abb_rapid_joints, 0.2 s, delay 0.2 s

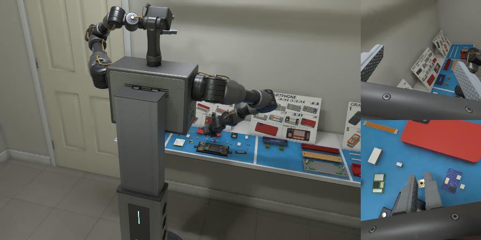R joints 67 41 -122 106 3 -38 -93, 516 -178 58, 56 36 -74, 54 -84 0, 12. L joints 104 35 -38 137 -64 -14 -62, 406 28 735, 46 -88 -7, -82 -39 -42, 110. Torso joints 862. Base. Camera -1124 -441 1033, 85 23 -47, 28 -96 3
T_ROB_R: MoveAbsJ [66.5,40.8,-121.8,105.6,2.6,-37.7,-92.7], vmax, fine, tool0;
T_ROB_R: g_MoveTo 12.2;
T_ROB_L: MoveAbsJ [103.9,34.5,-38.2,137.1,-64.4,-13.9,-62.2], vmax, fine, tool0;
T_ROB_L: g_MoveTo 110.0;
Set_torso [862.3];
Set_base [0.0,0.0,0.0];

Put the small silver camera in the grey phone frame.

T_ROB_R: MoveAbsJ [69.1,44.8,-122.3,104.5,-1.0,-19.9,-105.8], vmax, fine, tool0;
T_ROB_R: g_MoveTo 9.4;
T_ROB_L: MoveAbsJ [104.0,34.5,-38.2,137.1,-64.4,-13.9,-62.2], vmax, fine, tool0;
